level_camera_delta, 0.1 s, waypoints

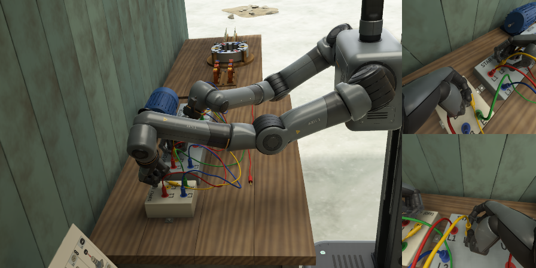R -156 738 1263, 0 82 -57, -95 18 26, 0, tips 16 40 107, 25 62 108, 6 45 63, -14 42 56. L -168 727 1113, 61 75 27, 77 -47 -43, 0, tips 13 -53 101, 23 -36 99, 6 -45 63, -14 -43 56. Base. Camera 814, -5 47 88, 100 10 0

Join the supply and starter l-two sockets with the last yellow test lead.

R500502500500500501500t506521485i498480487m500500500r500499501 L502501501493499495500t506495498i500502500m500500500r500499499 B500500500
